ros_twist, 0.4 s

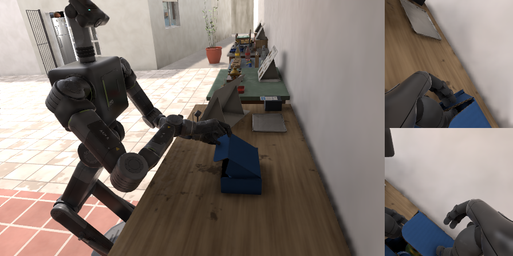R 517 -1 171, 60 13 -79, 77 16 61, 40, tips 15 19 125, 23 74 126, 6 74 125, -10 40 66, -22 39 60. L 553 79 102, 79 -57 -23, -52 -82 24, 9, tips 15 -36 124, 23 -59 125, 7 -61 125, -10 -42 58, -22 -40 53. Base. Camera 543 -944 664, -15 90 -42, 99 12 -8

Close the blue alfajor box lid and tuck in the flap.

right_twist: {linear: {x: 0.000, y: 0.000, z: 0.000}, angular: {x: 0.00, y: 0.00, z: 0.00}}
right_gripper: {position: 0.042}
right_thumb: {thumb_x: 0.000, thumb_y: 0.000, thumb_z: 0.000}
right_index: {index_x: 0.000, index_y: 0.000, index_z: 0.000}
right_middle: {middle_x: 0.000, middle_y: 0.000, middle_z: 0.000}
right_ring: {ring_x: 0.000, ring_y: 0.000, ring_z: 0.000}
right_little: {little_x: 0.000, little_y: 0.000, little_z: 0.000}
left_twist: {linear: {x: -0.001, y: 0.001, z: 0.000}, angular: {x: 0.00, y: 0.00, z: 0.00}}
left_gripper: {position: 0.026}
left_thumb: {thumb_x: 0.000, thumb_y: 0.022, thumb_z: 0.003}
left_index: {index_x: 0.000, index_y: -0.018, index_z: 0.000}
left_middle: {middle_x: 0.000, middle_y: -0.018, middle_z: 0.000}
left_ring: {ring_x: 0.000, ring_y: 0.005, ring_z: 0.009}
left_little: {little_x: -0.001, little_y: 0.001, little_z: 0.006}
cmd_vel: {linear: {x: 0.000, y: 0.000}, angular: {z: 0.000}}
